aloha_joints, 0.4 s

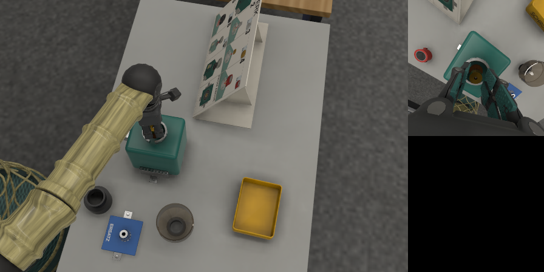R joints 122 14 65 89 122 77 58, 748 93 212, 0 0 -100, 11 -99 0, 35. Torso joints 467. Camera 868 -387 1275, 1 39 -92, 100 -3 0
[2.129, 0.248, 1.138, 1.549, 2.132, 1.340, 1.004, 0.31, 0.467]

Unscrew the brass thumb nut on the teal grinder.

[2.221, 0.197, 1.005, 1.548, 2.256, 1.251, 1.806, 0.31, 0.467]
